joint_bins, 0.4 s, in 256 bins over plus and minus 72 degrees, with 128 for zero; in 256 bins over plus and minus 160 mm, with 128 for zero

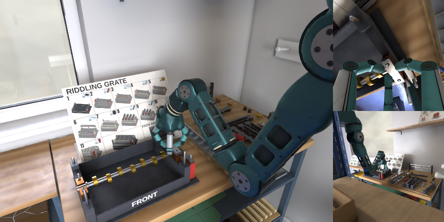R joints -27 12 120 14 -94 166, 409 205 85, -2 2 -100, -68 -74 0, 22, tips 0 -18 134, 21 12 137, -14 8 135. Torso joints 660. Base. Camera -205 324 562, 87 -15 -46, -18 -98 -1

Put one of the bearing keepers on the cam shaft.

128 127 127 128 130 128 13 128 128 128 129 129 128 127 128 128 128 128 128 128
